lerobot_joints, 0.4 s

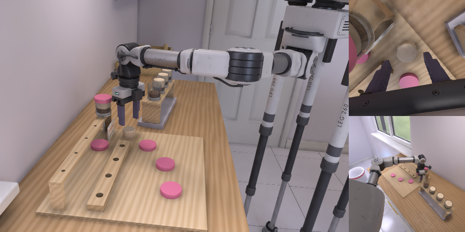R joints -19 96 96 85 83 85 0, 767 -231 79, -1 1 -100, -91 -41 0, 61. Torso joints 678. Base. Camera 1143 601 515, -51 -75 -42, -84 53 7
{"j1.pos": -18.6, "j2.pos": 96.3, "j3.pos": 96.2, "j4.pos": 85.4, "j5.pos": 83.0, "j6.pos": 84.8, "j7.pos": -0.2, "grip.pos": 55, "t1.pos": 677.9, "forward.pos": 0.0, "left.pos": 0.0, "turn_left.pos": 0.0}

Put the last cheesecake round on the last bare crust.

{"j1.pos": -18.9, "j2.pos": 95.6, "j3.pos": 96.7, "j4.pos": 85.7, "j5.pos": 83.6, "j6.pos": 83.7, "j7.pos": -0.3, "grip.pos": 55, "t1.pos": 678.0, "forward.pos": 0.0, "left.pos": 0.0, "turn_left.pos": 0.0}
